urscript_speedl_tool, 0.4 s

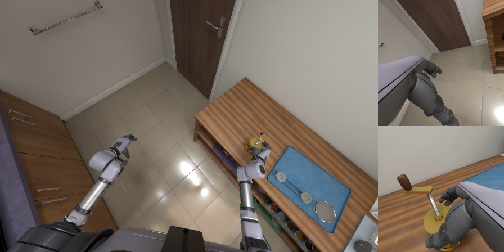R 426 785 183, -5 67 74, 100 0 7, 82, tips 15 -1 125, 25 95 125, 5 95 125, -11 40 64, -27 38 58. L -354 771 157, 0 100 0, -16 0 -99, 96, tips 15 12 123, 26 -105 124, 5 -106 125, -16 -106 122, -40 -102 103. Base. Camera 887, 0 93 36, 100 0 0

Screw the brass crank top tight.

speedl(in_tool([0.002, 0.005, 0.000, 0.79, -0.01, -0.70]), a=5) # right
rq_move(38) # right
set_thumb([0.000, 0.000, 0.000]) # right
set_index([0.000, 0.000, 0.000]) # right
set_middle([0.000, 0.000, 0.000]) # right
set_ring([0.000, 0.000, 0.000]) # right
set_little([0.000, 0.000, 0.000]) # right
speedl(in_tool([0.000, 0.000, 0.000, 0.00, 0.00, 0.00]), a=5) # left
rq_move(0) # left
set_thumb([0.000, 0.000, 0.000]) # left
set_index([0.000, 0.000, 0.000]) # left
set_middle([0.000, 0.000, 0.000]) # left
set_ring([0.000, 0.000, 0.000]) # left
set_little([0.000, 0.000, 0.000]) # left
set_base([0.000, 0.000, 0.000])
